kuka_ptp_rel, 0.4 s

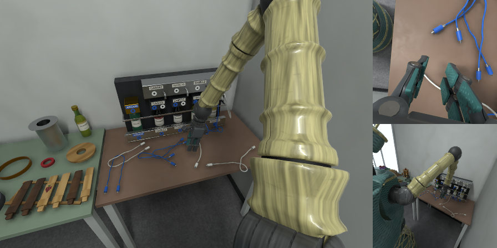R joints 148 38 -19 116 -19 -21 -76, 580 -518 124, 11 17 -98, 83 -56 0, 35. Torso joints 639. Base. Head -42 37. Camera 114 -60 761, 59 -53 -60, -67 -74 0

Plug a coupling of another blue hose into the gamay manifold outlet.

PTP_REL {A1 -3.12, A2 -8.80, A3 -2.01, A4 1.06, A5 15.47, A6 6.88, A7 21.91}
